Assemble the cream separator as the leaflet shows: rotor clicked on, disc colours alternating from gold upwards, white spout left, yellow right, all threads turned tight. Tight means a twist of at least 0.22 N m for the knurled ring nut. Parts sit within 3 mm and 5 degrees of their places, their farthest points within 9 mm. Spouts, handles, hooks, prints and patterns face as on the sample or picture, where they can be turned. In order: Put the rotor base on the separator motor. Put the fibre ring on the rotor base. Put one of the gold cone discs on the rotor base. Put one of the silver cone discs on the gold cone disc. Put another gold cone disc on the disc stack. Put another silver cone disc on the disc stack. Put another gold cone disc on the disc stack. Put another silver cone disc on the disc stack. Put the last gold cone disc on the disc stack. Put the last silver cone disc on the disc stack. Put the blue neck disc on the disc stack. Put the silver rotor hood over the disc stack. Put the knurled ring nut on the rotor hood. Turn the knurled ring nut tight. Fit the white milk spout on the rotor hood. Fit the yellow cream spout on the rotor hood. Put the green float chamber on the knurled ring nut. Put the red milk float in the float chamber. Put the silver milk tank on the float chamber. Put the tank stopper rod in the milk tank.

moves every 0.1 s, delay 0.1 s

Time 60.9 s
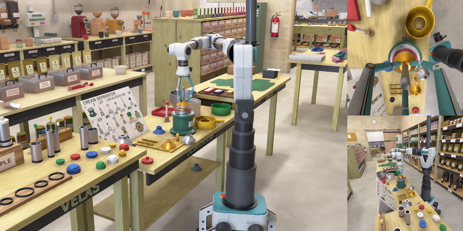C517 R512648796500600500547500411028t500480699i517511699m483510699e561569869

hold
Rt500503499i496498499m504499499
R500498499t500501500i499500500m499500500
R501491499t500499500i501501500
R501481499t500498500i501501500m498501500
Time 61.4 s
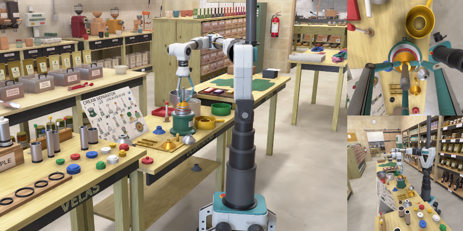C517 R512648796500600500547500411029t500479699i518511699m482511699e561569869

R501464499t500497500i502501500m498501500
R501449498500500501500t500497500i503501500m497502500e506484501
R501437496t500494500i506503500m495503500e504479499
R502433493500500502500m495503500e501478498
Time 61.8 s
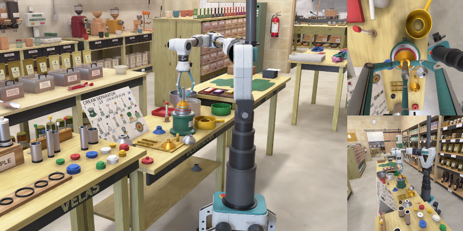C517 R512638796500600500546500411034t500476699i520512699m480512699e561566870

R504433487t500496500e494477495
R505437480500500502500
R507453469
R509473459501500502500
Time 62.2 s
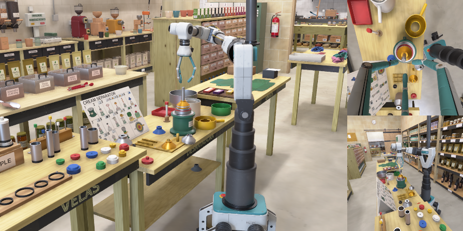C517 R513616793497600500546501411045t500471699i525515699m475515699e559557868

R510501453
R510524452500500502500
R509543456499500502500e466504482
R508553462499500502500e468510483
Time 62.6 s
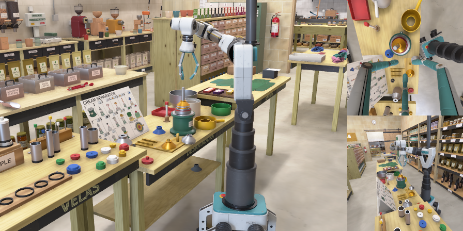C517 R516612778495600501546503411045t500471699i525515699m475515699e545551861

R507559468499500502500
R507562471499500502500
R507563474499500503500
R506563475
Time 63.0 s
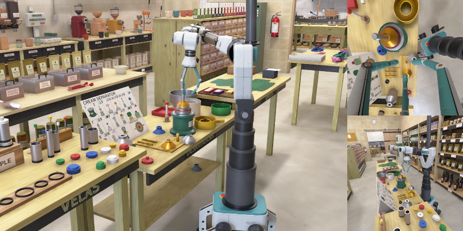C517 R518632766493600500546504411045t500471699i525515699m475515699e532555853

R506563477500500503500e471532478
R506564477e472535477
R506564477500500502500e474538475
R506564478500500502500e478542475
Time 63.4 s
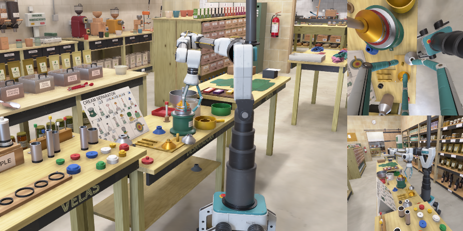C517 R519655758490600501546505411045t500471699i525515699m475515699e520567844

R505563480500500503500e482543476
R504559483e488541480
R504547488499499502500e496534487
R503533494500500502500e500524496
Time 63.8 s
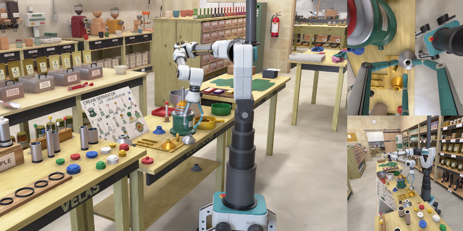C517 R521677752488599501546506411045t500471699i525515699m475515699e513581834

R502518497e501512500
R501508498500500501500
hold
hold
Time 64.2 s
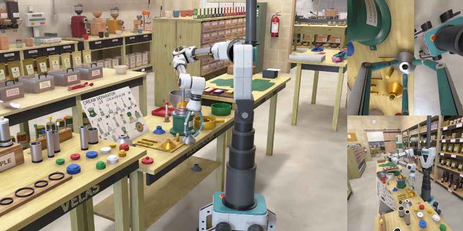C517 R521686750486599500546507411045t500471699i525515699m475515699e512588832

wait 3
Rt500505500i497497500m504497500
Rt500510500i492495500m509495500
Rt500502500i497498500m504498500
Rt500506499i491495498m508495498
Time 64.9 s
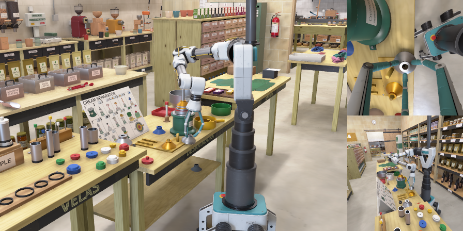C517 R521686750486599500546507411032t500478699i520512699m480511699e512588832

Rt500503500i498499500m502499500
Ri498499501m502498501
Rt500501500i498499500m502499500
Rt500504498i492495497m508495497
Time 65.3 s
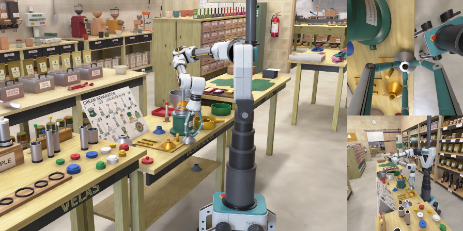C517 R521686750486599500546507411029t500479699i519511699m482510700e512588832

hold
Rt500506498i491494497m509496497
Ri491495498
Rm509497498
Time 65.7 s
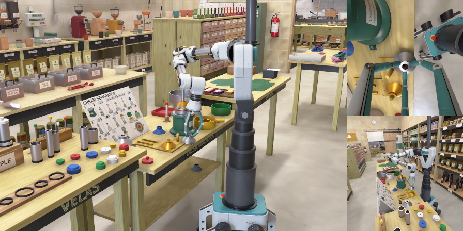C517 R521686750486599500546507411027t500479698i518510699m483509699e512588832

Rt500506499
hold
R501495499
R502488499
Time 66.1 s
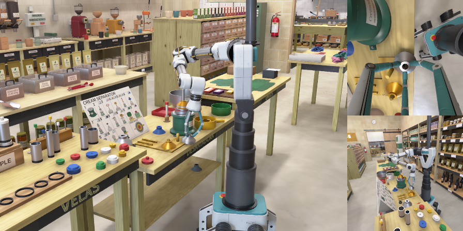C517 R521686750486599500546507411027t500480699i518510699m483510699e512588832

R502473500
R502456500e501471508
R501442504e505461514
R499435510500500499500e513454520
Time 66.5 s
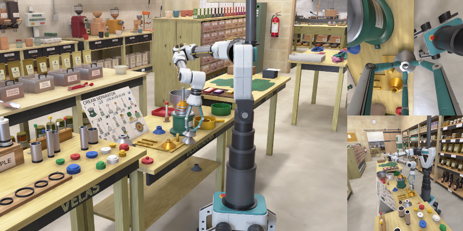C517 R522676750486599500546506411027t500480699i518510699m483510699e512583833

R497434517500500498500
R496435523500500497500
R495436526500500497500
R495436527500500497500
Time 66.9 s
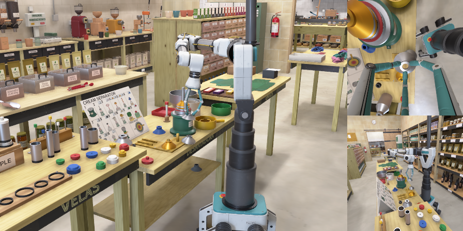C517 R520654757488599500546505411027t500480699i518510699m483510699e518568842

R495436528501500497500
R494437529501500496500t500505499i490495497m509497497e545473532
R493440533
R492443538500500497500
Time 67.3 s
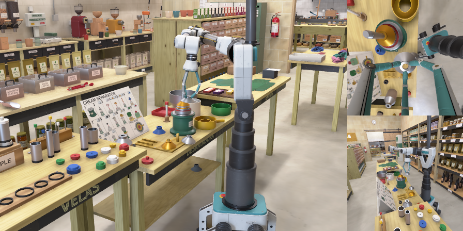C517 R518632767492600500546504411027t500480699i518510699m484510699e532557853

R492453545500500497500
R491466552500500496500
R490486553501500496500
R491507549501500496500
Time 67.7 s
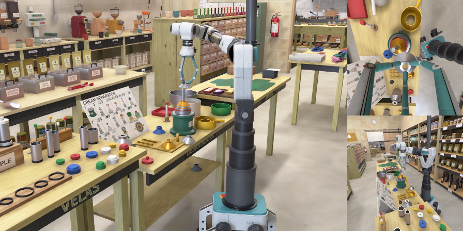C517 R515617783496600499547501411027t500480699i518510699m484510699e549555864

R493521536501500497500
R496525521
R498519508501500499500
R499511501
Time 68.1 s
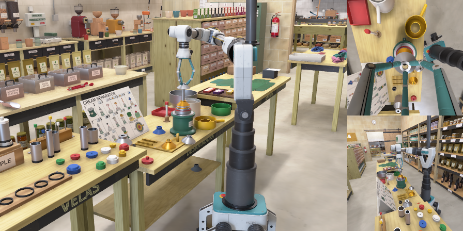C517 R513623796500600499547500412027t500480699i518510699m484510699e561561869

hold
hold
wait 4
R501501498
R501503498
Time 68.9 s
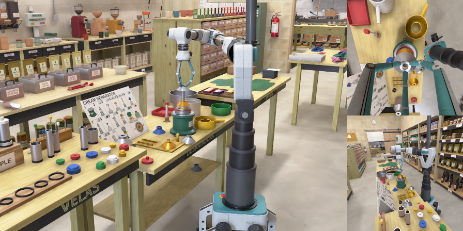C517 R512625796500600500547500412027t500480699i518510699m484510699e561562869

R501509498t500504499i489496496e506501502
R501516498
R501528498
R501539498
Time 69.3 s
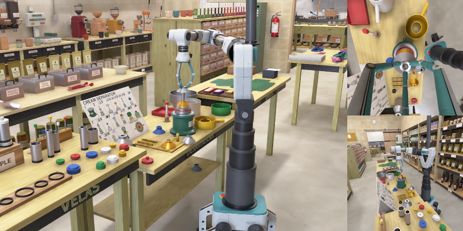C517 R512628796500600500547500412027t500480699i518511699m483510699e561562869

R501543499
R501540499
R501528499
R501517499
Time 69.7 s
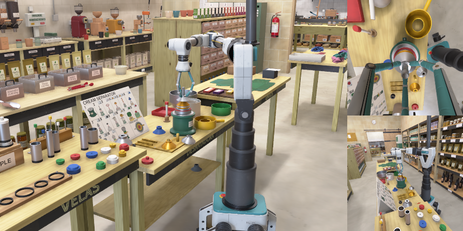C517 R512642796500600500547500412027t500480699i517511699m483510699e560567869

R501507499
R501502498
hold
hold
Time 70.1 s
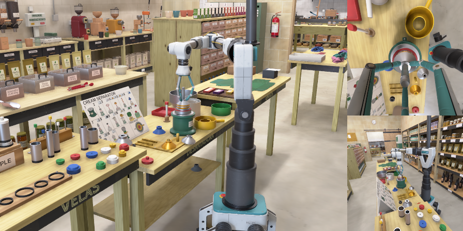C517 R512647796500600500547500412027t500480699i517511698m483510699e560568869

Rt500502500i495497499m505499499
R501498499t500501500i500500501m500500501
R501492499t500499500i501501500m499501500
R501481499t500498500i501501500m499501500
R501463498t500497499i502501499m498501499
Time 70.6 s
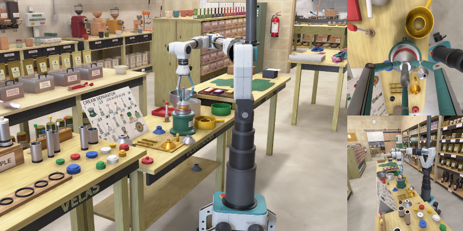C517 R512646796500600500547500412030t500479699i519511699m482510699e561568869

R501448498t500497500i502501500m497502500
R500437496t500494500i505503500m494504500e502478498
R499436494i505502501
R496447485i504502501m496502501
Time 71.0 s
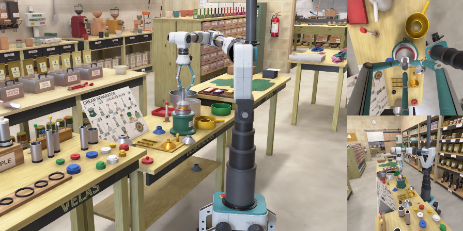C517 R512625795500600500547500412042t500472699i523514699m477514699e560561869

R494466475m498501500
R489492462t500499500
R487514453i501500500
R486532448
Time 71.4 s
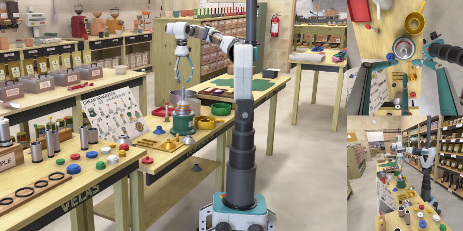C517 R510618787500600500547500412045t500471699i525514700m475515699e552556865

R485541448e451505473
R486545450
R486546451
R487547451
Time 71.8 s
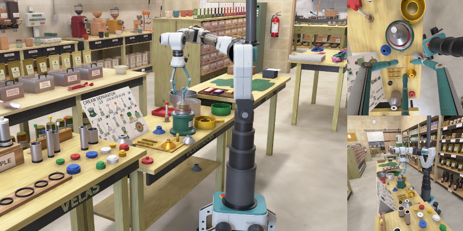C517 R504632769500600501547500412046t500471699i526514700m475515699e533557854

R486547450
R487547450
R487546451
R487546451e467524458
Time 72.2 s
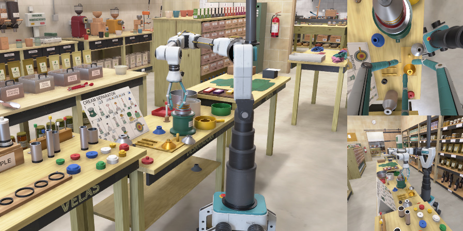C517 R499651750501600501547500412046t500471699i526514700m475515699e513566836

R486547451e470525457
R487549453
R488551457
R491554467
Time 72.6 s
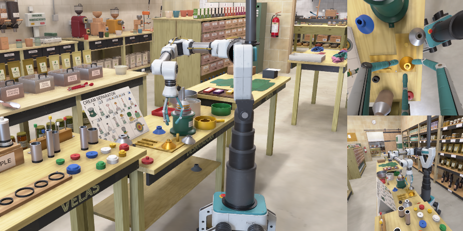C517 R494668734501600501547500411046t500471699i526514700m475515699e503576819

R494555478
R498547489
R500533496
R501518499
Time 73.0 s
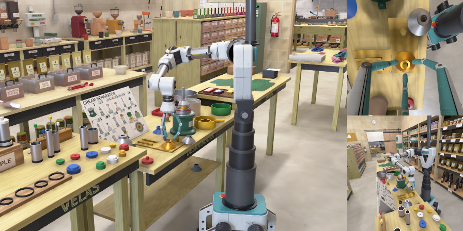C517 R492684728501600501547500412046t500471699i526514700m475515699e501585813

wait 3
R501499499
hold
hold
Rt500505500i495497500m504497500
Rt500510500i491495500m509495500
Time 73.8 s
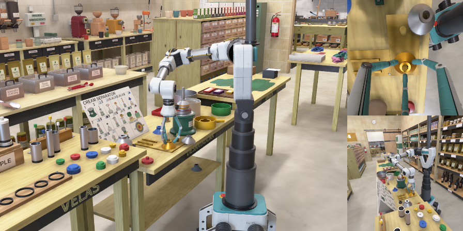C517 R492687728500600500547500412046t500471699i526514700m475515699e501588812

Rt500502500i496498499m504498499
Rt500506499i491495498m509495498
Rt500503500i497498500m499500500
Rm498501501
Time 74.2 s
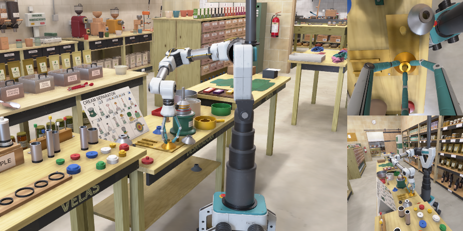C517 R492687728500600500547500412029t500478699i518510699m482510698e501588812

Rt500501500i497499500m503499500
Rt500503498i493496497m507496498
Rt500501499i496497498m504498499
Rt500502499
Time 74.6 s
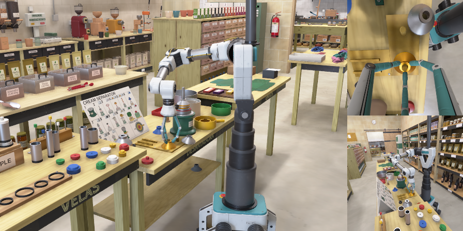C517 R492687728500600500547500412029t500478699i517510699m482510699e501588812

Ri496498499
Rm503499499
Rt500503499m504499499
Ri495497498
R501495499m504498499
R501487499e500492504
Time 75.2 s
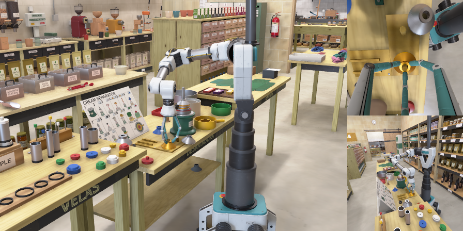C517 R492687728500600500547500412029t500479698i517510699m482510699e501588812

R501472500e499482505
R501455501i494496499m505498499e500473509
R503443508t500503500e504468517
R507437518i494496498e509464525
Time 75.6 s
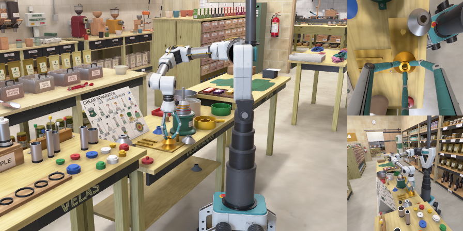C517 R492679729500600500547500412028t500478698i517510699m482510699e501583814

R510439529
R513442537t500504499
R514445542t500505498i493496497m506497498
R515446544
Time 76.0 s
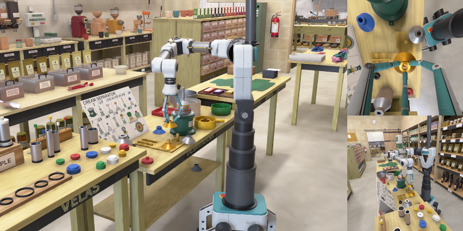C517 R495659737499600500546500411028t500478699i517509699m482510699e505570824

R515446544
R515447544
R515448545
R516449546e546480540
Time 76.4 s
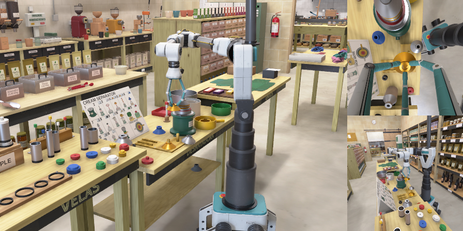C517 R500640753499600500547500412028t500479698i517509698m482510699e517561840

R517451548e550483540
R517454550e554487539
R518461553e558494538
R519471557
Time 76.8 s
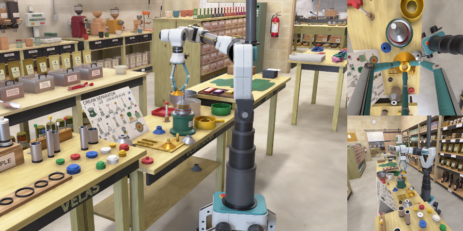C517 R505623770499600500547500412028t500479698i517509698m482510699e533555854

R519487556
R517507550
R513520537
R508525522
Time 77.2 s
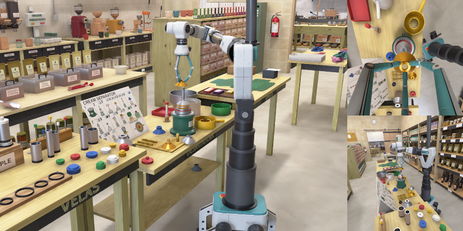C517 R511617790499600499547500412028t500479698i517509698m482510699e554557866

R504520509
R501511501
hold
hold
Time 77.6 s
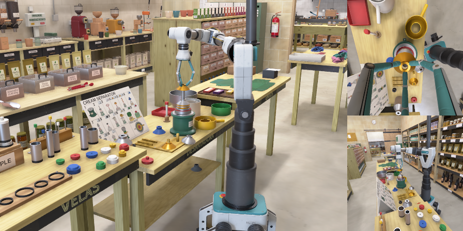C517 R513625796500600500547500412028t500479698i517509698m482510699e561562869

Rt500504500i492495498m505498499
hold
R501499499
hold
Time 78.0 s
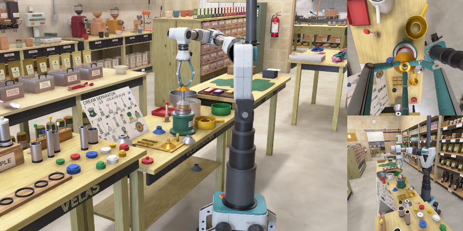C517 R513625796500600500547500412028t500479699i517509699m482510699e561562869

hold
R501501498
R501503498
R502509498
R502515498
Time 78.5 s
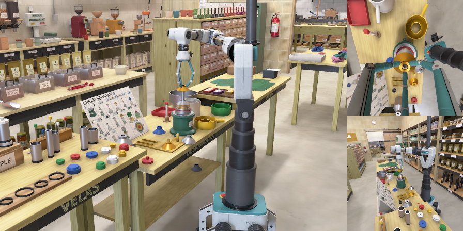C517 R512626796500600500547500412028t500479699i517509699m482510699e561562869

R502526498
R501535499
R500539499
R501536499
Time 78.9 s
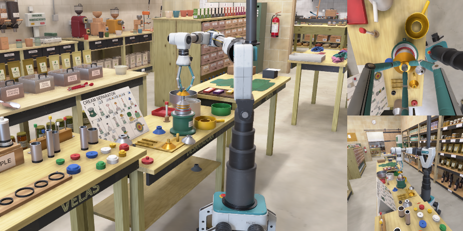C517 R513636796500600500547500412028t500479699i517509699m482510699e561566869

R501526499
R501516498
hold
hold
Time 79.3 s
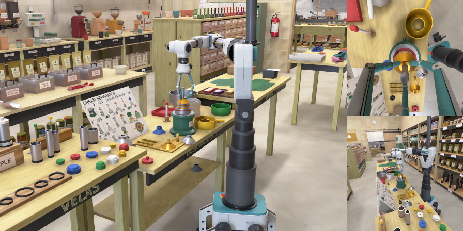C517 R513645796500600500547500412028t500479699i517509699m482510699e561568869

R501501499
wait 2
R501500499t500502499i496498499m502499499e504497501
R501498499t500499500i500500501m501500500
R501492499i501500500m499501500
